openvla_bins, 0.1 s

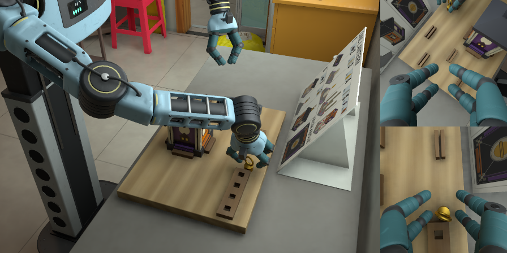R 161 77 1077, 20 46 87, 92 23 -33, 37, tips 19 -26 131, 19 27 131, -19 27 131, -19 -26 131. L 107 -197 1209, 14 98 15, -97 17 -16, 15, tips 19 15 131, 19 -15 131, -19 -16 131, -19 15 131. Base. Camera 798, -3 -78 -62

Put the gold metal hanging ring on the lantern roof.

128 130 129 128 128 128 84 128 128 128 128 128 128 128 128 128 128 128 128 128 128 128 128 128 128 35 128 128 128 128 128 128 128 128 128 128 128 128 128 128 128
